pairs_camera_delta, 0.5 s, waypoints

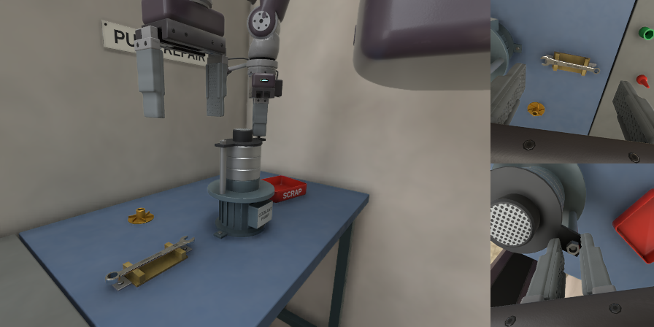R 32 -78 593, -4 97 23, -5 -23 97, 20. L -76 -74 338, -3 97 22, -60 17 -78, 94. Base. Camera 276, 3 -97 -23

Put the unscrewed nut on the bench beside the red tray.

R: position x=+0 y=+0 z=+0 rotation rx=+0.0 ry=-0.3 rz=-0.2 grip=-20 | base forward=+0 left=+0 turn_left=+0.0
